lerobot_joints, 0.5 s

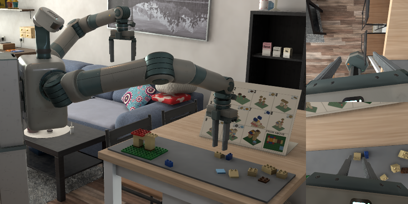R joints -62 133 43 77 -65 70 3, 676 -469 949, 0 0 -100, 25 -97 0, 42. L joints 124 48 -93 105 -61 105 -84, 518 267 1204, 0 0 -100, 58 -82 0, 128. Torso joints 673. Base. Camera -225 -1763 1546, 40 88 -26, 91 -41 1
{"right_j1.pos": -62.4, "right_j2.pos": 132.8, "right_j3.pos": 43.2, "right_j4.pos": 76.8, "right_j5.pos": -64.8, "right_j6.pos": 70.2, "right_j7.pos": 3.0, "right_grip.pos": 33, "left_j1.pos": 124.2, "left_j2.pos": 47.6, "left_j3.pos": -93.2, "left_j4.pos": 104.9, "left_j5.pos": -61.4, "left_j6.pos": 104.8, "left_j7.pos": -84.4, "left_grip.pos": 100, "t1.pos": 672.5, "forward.pos": 0.0, "left.pos": 0.0, "turn_left.pos": 0.0}

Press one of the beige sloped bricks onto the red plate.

{"right_j1.pos": -63.7, "right_j2.pos": 133.2, "right_j3.pos": 43.4, "right_j4.pos": 75.8, "right_j5.pos": -65.1, "right_j6.pos": 69.5, "right_j7.pos": -1.9, "right_grip.pos": 33, "left_j1.pos": 124.2, "left_j2.pos": 47.6, "left_j3.pos": -93.2, "left_j4.pos": 104.9, "left_j5.pos": -61.4, "left_j6.pos": 104.9, "left_j7.pos": -84.4, "left_grip.pos": 100, "t1.pos": 672.5, "forward.pos": 0.1, "left.pos": 0.2, "turn_left.pos": 0.0}
